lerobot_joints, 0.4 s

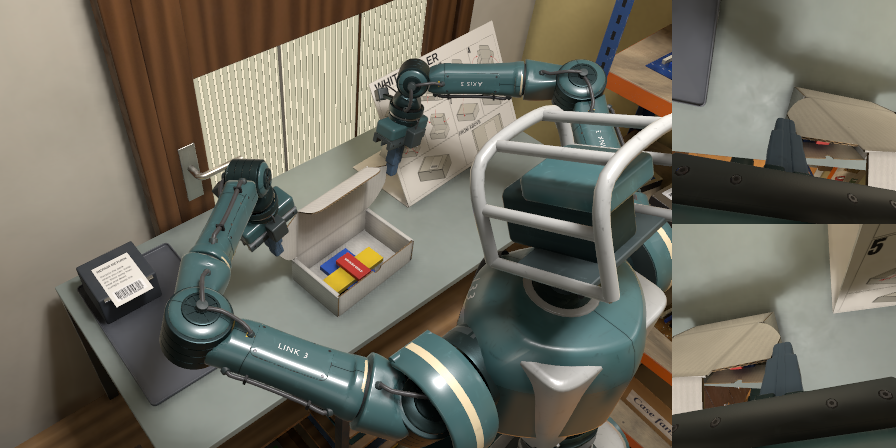R joints 115 34 -115 81 -58 77 -146, 529 -163 157, -1 20 -98, 9 -98 -20, 0. L joints 112 41 -106 93 113 -77 54, 498 156 154, 3 -21 -98, 10 -97 21, 0. Torso joints 394. Base. Camera -208 584 1059, 54 -44 -72, -63 -78 1
{"right_j1.pos": 115.3, "right_j2.pos": 34.1, "right_j3.pos": -115.0, "right_j4.pos": 81.1, "right_j5.pos": -58.3, "right_j6.pos": 76.8, "right_j7.pos": -145.5, "right_grip.pos": 0, "left_j1.pos": 111.6, "left_j2.pos": 40.5, "left_j3.pos": -106.3, "left_j4.pos": 92.8, "left_j5.pos": 113.0, "left_j6.pos": -77.1, "left_j7.pos": 54.3, "left_grip.pos": 0, "t1.pos": 394.3, "forward.pos": 0.0, "left.pos": 0.0, "turn_left.pos": 0.0}

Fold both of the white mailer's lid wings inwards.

{"right_j1.pos": 115.1, "right_j2.pos": 37.5, "right_j3.pos": -113.8, "right_j4.pos": 87.8, "right_j5.pos": -54.4, "right_j6.pos": 71.4, "right_j7.pos": -143.9, "right_grip.pos": 0, "left_j1.pos": 110.8, "left_j2.pos": 43.0, "left_j3.pos": -105.1, "left_j4.pos": 98.9, "left_j5.pos": 115.4, "left_j6.pos": -70.0, "left_j7.pos": 56.6, "left_grip.pos": 0, "t1.pos": 394.1, "forward.pos": 0.0, "left.pos": 0.0, "turn_left.pos": 0.0}
